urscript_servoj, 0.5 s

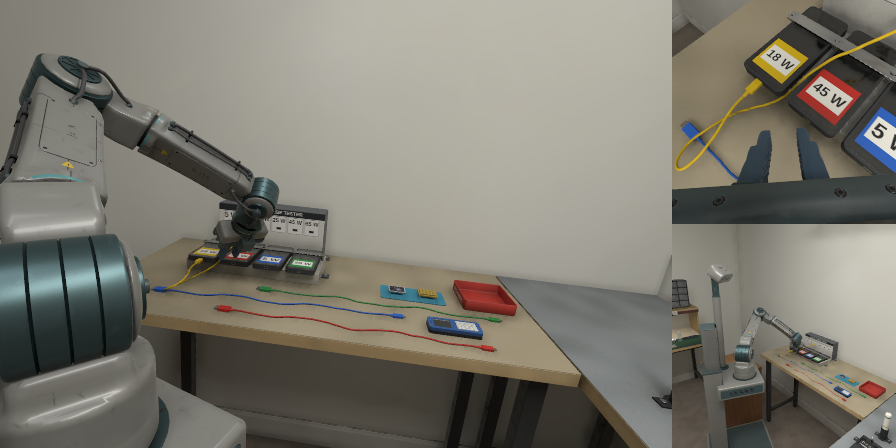R joints -64 58 -70 118 107 78 -123, 549 231 87, 27 60 -76, 91 -41 0, 25. Torso joints 480. Base. Camera -110 -335 401, 89 38 -25, 41 -91 9
servoj([-1.1158, 1.0146, -1.2226, 2.0596, 1.8661, 1.3620, -2.1415])
rq_move(197)
set_torso([0.480])
set_base([0.000, 0.000, 0.0000])

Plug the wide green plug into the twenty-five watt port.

servoj([-0.8483, 1.0845, -1.1839, 1.8511, 1.6591, 1.6259, -2.4249])
set_base([0.000, 0.000, -0.0001])
